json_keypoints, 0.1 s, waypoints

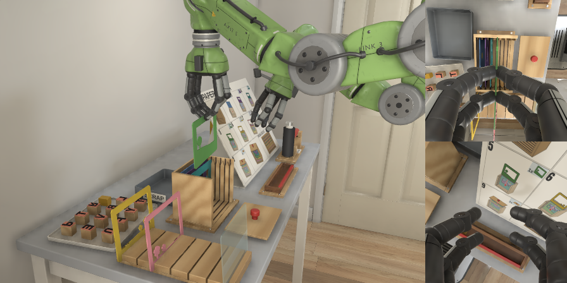R 450 -236 180, 37 21 -91, 49 -87 0, 34, tips 18 -25 147, 18 25 147, -18 25 147, -18 -25 147. L 514 8 253, 1 -8 -100, -100 0 -1, 0, tips 19 5 145, 18 -5 145, -18 -6 146, -18 5 146. Base. Camera 189 748 427, 37 -88 -29, -92 -39 1
{"right": {"points": [405.4, -260.8, 289.0, 436.4, -212.1, 180.4, 462.8, -259.1, 180.3], "thumb": [18.4, -25.0, 146.7], "index": [18.4, 25.0, 146.7], "middle": [-18.4, 25.0, 146.7], "ring": [-18.4, -24.9, 146.7]}, "left": {"points": [512.5, 17.5, 372.1, 503.6, 7.9, 252.4, 523.6, 8.0, 252.6], "thumb": [18.5, 5.4, 144.8], "index": [18.4, -5.4, 145.3], "middle": [-18.4, -5.6, 145.5], "ring": [-18.4, 5.2, 145.7]}, "base": [0.0, 0.0, 0.000]}

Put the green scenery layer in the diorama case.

{"right": {"points": [407.0, -261.1, 289.1, 436.9, -211.9, 180.3, 463.7, -259.3, 179.8], "thumb": [18.4, -25.4, 146.3], "index": [18.4, 25.3, 146.8], "middle": [-18.4, 25.3, 146.8], "ring": [-18.4, -25.3, 146.8]}, "left": {"points": [513.0, 18.6, 359.9, 504.2, 8.9, 240.2, 524.2, 9.0, 240.4], "thumb": [18.5, -25.3, 122.1], "index": [18.4, 38.9, 107.2], "middle": [-18.4, 38.8, 107.1], "ring": [-18.4, -39.7, 106.7]}, "base": [0.2, -0.2, 0.000]}
